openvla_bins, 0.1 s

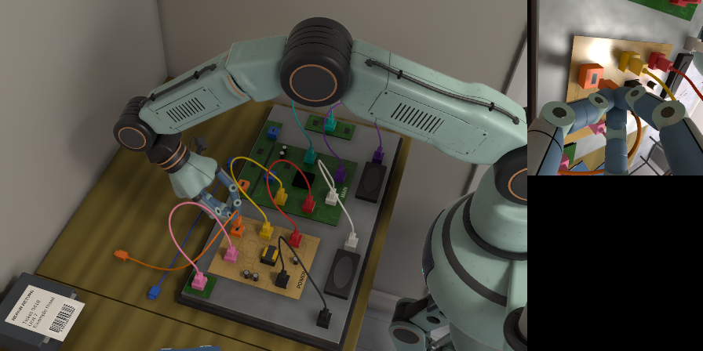R -63 70 1238, 61 64 47, 62 0 -79, 0, tips 0 -7 148, 7 1 148, -4 3 147. Base. Camera 1907, 0 -65 -76

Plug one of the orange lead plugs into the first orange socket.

128 129 129 128 128 127 22 128 128 128 128 128 128 128 128 128 128 128 128
